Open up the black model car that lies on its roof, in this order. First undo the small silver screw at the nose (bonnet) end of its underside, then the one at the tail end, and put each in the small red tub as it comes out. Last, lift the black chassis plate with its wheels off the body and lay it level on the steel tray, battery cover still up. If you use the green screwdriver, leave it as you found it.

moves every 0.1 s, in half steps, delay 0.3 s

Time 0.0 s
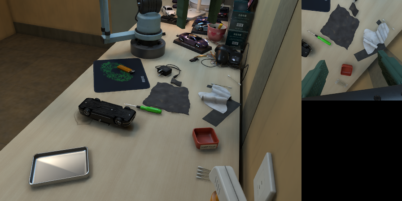C537 R533556415500600500589500546094

hold
R495510495500512502500
R488526488501532506460
R475548478502564511460
R463570467501592516460
R454584462496612522500
R452590462492618525460
R453588464488620526467
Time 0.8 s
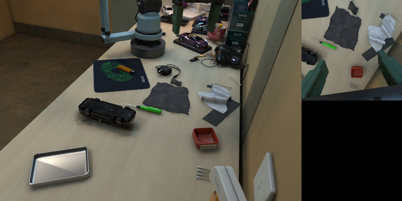C537 R530562412496600502598504521087

R455588466486618526500
R459586469481618527500
R460586471477618529500
R462584473473616530500
R464586474468614531500
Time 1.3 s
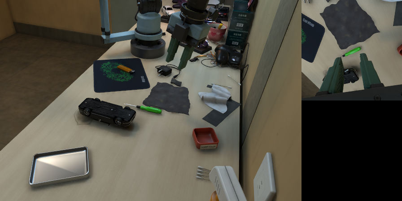C537 R519583403479598506570520431032

R471576477469600529500
R479560482474578524500
R488534488484546513500
R495516495491522507500
R498504498498506502500
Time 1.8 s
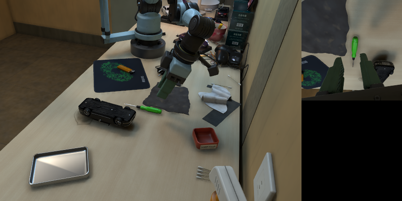C537 R511602397463592511485506401032

hold
hold
R500510500500500500497
R500522500
R500540500
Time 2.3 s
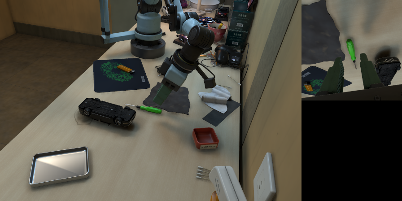C537 R510606396461591512470500405032

R500552500
R500550500500500500497
R500538500
R500524500500500498497
R500514500
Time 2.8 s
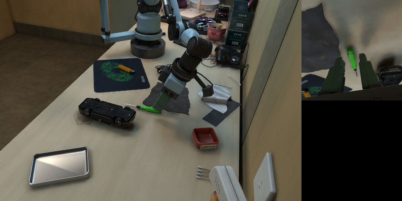C537 R510614396461591512470500405027

hold
hold
hold
R500500500500500500497
hold
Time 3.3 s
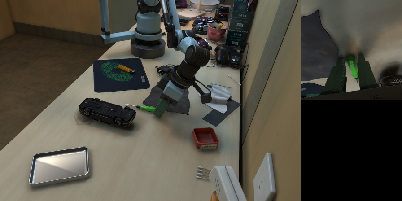C537 R510618396462592512470500405024

R500500500500500500497
hold
R500500500500500500497
hold
R500500500500500500497
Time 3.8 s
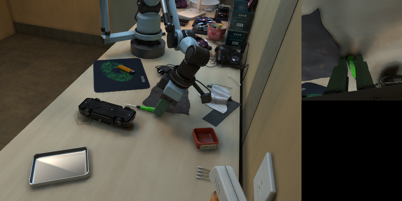C537 R510618396462592512470500405018

hold
R500500500500500500497
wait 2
R500484500
R500466500498500498500
R498448500494504487500
R496440499488508474500
R496438497485514459500
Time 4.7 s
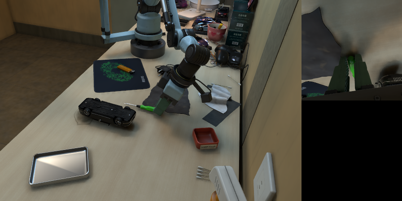C537 R510616396462592512470500405015

R497440495480518450500
R495444495477520445500
R495446495475518445500
R497450495474518447500
R497454495474518449500
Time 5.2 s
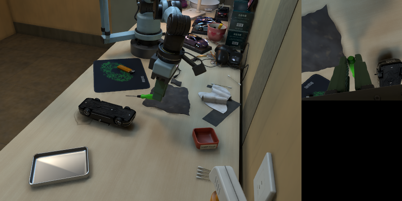C537 R509603396490599503461499408015

R497456495472518449500
R497460493470518450500
R497468493467518452500
R499480494465518454500
R499490494465518454500
